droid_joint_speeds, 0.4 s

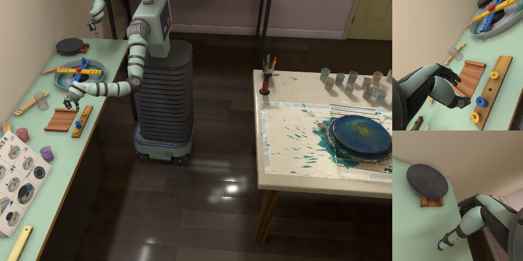R joints 111 42 -115 112 -137 92 -67, 474 -139 165, 0 1 -100, 71 -70 0, 81, tips 13 -10 103, 18 89 104, 3 90 105. L joints -10 57 43 84 113 -100 -18, 318 623 147, 1 -1 -100, -94 34 -1, 39, tips 13 -13 105, 18 -65 105, 3 -65 105. Torso joints 282. Base. Camera -535 1916 1376, 10 -70 -71, -99 -14 0

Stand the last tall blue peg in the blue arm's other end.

[0.01, 0.01, 0.00, 0.01, 0.00, 0.01, 0.00, 0.00, 0.000, 0.000, 0.000, 0.000, 0.000, 0.000, 0.000, 0.000, 0.000, 0.12, -0.21, -0.07, -0.25, -0.23, 0.13, -0.38, 0.51, 0.000, 0.000, 0.000, 0.000, 0.000, 0.000, 0.000, 0.000, 0.000, -0.004, 0.000, 0.000, 0.000]
